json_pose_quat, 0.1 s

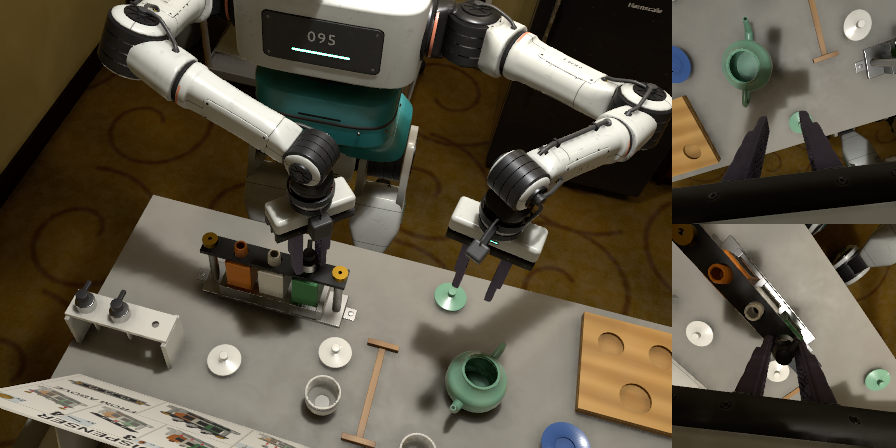R 433 51 142, 0 0 -100, -62 78 0, 31. L 440 320 182, 0 0 -100, -24 -97 0, 42. Base. Camera 1049 179 1110, -58 -8 -81, -21 98 5
{"right": {"position": [0.433, 0.051, 0.142], "rotation": [0.001, 0.328, -0.945, -0.001], "gripper": 0.031}, "left": {"position": [0.440, 0.320, 0.182], "rotation": [0.001, 0.993, -0.119, 0.000], "gripper": 0.042}, "base": [0.000, 0.000, 0.000]}

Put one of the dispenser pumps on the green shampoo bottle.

{"right": {"position": [0.434, 0.051, 0.141], "rotation": [0.001, 0.092, -0.996, -0.001], "gripper": 0.000}}
